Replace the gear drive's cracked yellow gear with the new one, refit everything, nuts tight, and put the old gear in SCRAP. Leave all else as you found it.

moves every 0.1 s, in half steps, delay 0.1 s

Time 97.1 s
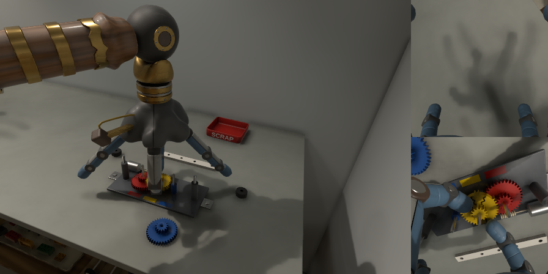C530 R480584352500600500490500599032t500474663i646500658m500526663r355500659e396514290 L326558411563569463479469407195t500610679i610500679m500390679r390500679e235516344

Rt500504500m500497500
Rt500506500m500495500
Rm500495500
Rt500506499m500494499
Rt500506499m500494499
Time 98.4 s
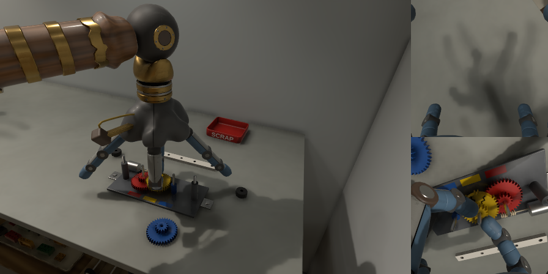C530 R480584352500600500490500599012t500485663i642500661m500516663r357500660e396514290 L326558411563569463479469407195t500610679i610500679m500390679r390500679e235516344

Rt500505497i496500503m500494496r503500502
Rt500506497i495500503m500493496r503500502
R498496498t500506496i495500503m500492495r502500502
R498482500t500507496i495500503m500491494r506500504
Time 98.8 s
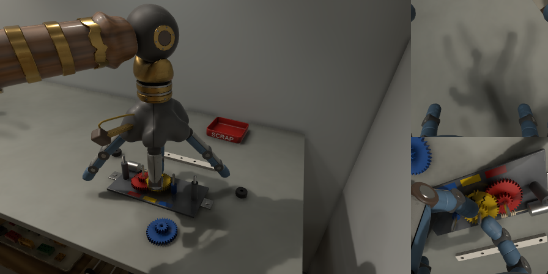C530 R480584352500600500490500599012t500485663i637500665m500516663r360500663e396514290 L326558411563569463479469407195t500610679i610500679m500390679r390500679e235516344

R498466500i496500503m500490493r506500505
R498446500
R500432502502500500500t500508494i497500503m499489492r504500503
R511426520506504499500i496500502m499488491r499500499
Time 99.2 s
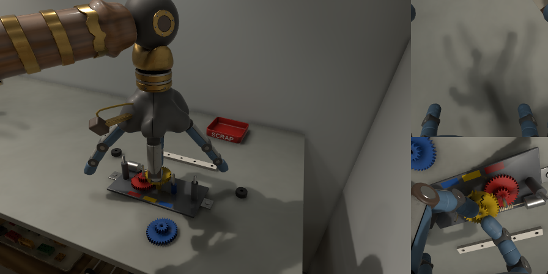C530 R480577352500600500490500599011t500485663i632500668m500516663r365500667e396514290 L326558411563569463479469407195t500610679i610500679m500390679r390500679e235516344

R523428543509508497500
R536452563511510498500t500510493i497500502m499486490r501500500e558478516
R543478579513510498500t500510492i497500502r504500502e563474521
R548492584513510496500t500511492i496500502m499485489r506500504e560472529
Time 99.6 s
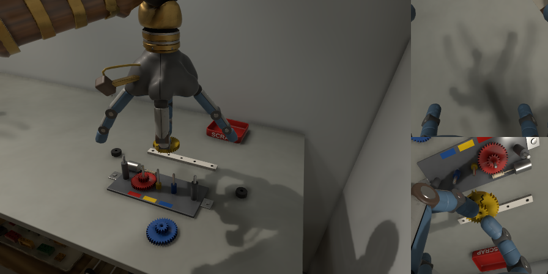C530 R485564361502600506495495600011t500485664i628500670m500516663r366500667e404511292 L326558411563569463479469407195t500610679i610500679m500390679r390500679e235516344

R548496586513510494500t500511491i496500502m499484488r507500504
R546496585515510495500i496500502r508500504
R546496585515510495500t500512491i497500502m499483487r506500503
R546496585513510494500t500512490i496500502m499482486r506500503
